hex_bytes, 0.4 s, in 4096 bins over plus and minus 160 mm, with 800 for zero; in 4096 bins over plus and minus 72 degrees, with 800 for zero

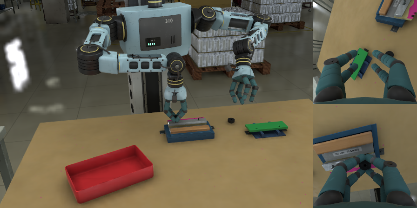R 50 564 1106, -1 100 2, -100 -1 9, 0, tips 19 -6 130, 19 7 130, -19 8 130, -19 -7 130. L 318 515 1138, -10 78 -62, -49 50 71, 33, tips 19 24 131, 19 -24 131, -19 -24 131, -19 24 131. Base. Camera 1412, -2 42 91, 100 5 0

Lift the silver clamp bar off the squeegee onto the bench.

8098027F4800800800FFF800800800800800800800800800800800800800800800800800800B58800800800800800800800800800800800800800800800
